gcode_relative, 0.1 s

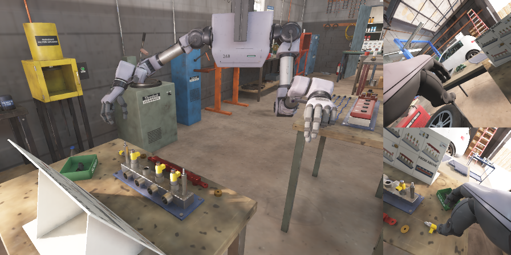R 481 -484 177, 9 18 -98, 89 -45 0, 54, tips 15 12 124, 24 81 125, 5 81 125, -11 40 66, -27 37 59. L 632 231 225, 60 -14 -79, -77 18 -62, 36, tips 15 -22 124, 23 -72 125, 5 -72 125, -11 -40 66, -27 -37 59. Base. Camera 1263 51 495, -89 -24 -38, -24 97 -3

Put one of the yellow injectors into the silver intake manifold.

T1 G91 G1 X-0.2 Y0.7 Z-1.9 A0.0 B0.0 C0.0 S53.9
T2 G91 G1 X0.0 Y0.0 Z0.0 A0.0 B0.0 C0.0 S35.4
